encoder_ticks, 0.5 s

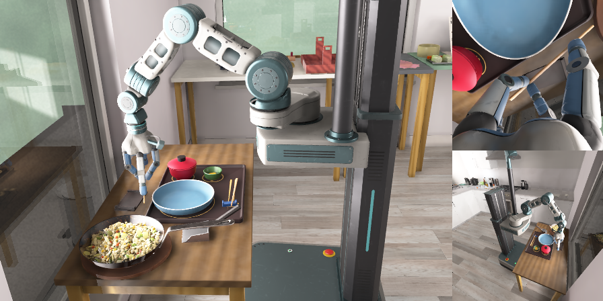R joints -64 70 51 95 3 33 -26, 547 88 79, 1 -5 -100, 95 30 -1, 1, tips 0 -9 158, 103 0 153, 0 11 158, -99 0 156. Torso joints 533. Base. Camera 50 1271 693, 17 -90 -40, -99 -17 -4
1318,2847,2632,3131,2087,2421,1756,1,0,-9,158,103,0,153,0,11,158,-99,0,156,533,0,0,2048

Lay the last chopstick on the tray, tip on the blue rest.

1270,2982,2449,3346,2074,2434,1731,0,0,-2,154,97,0,155,0,-1,151,-97,0,156,533,0,0,2048
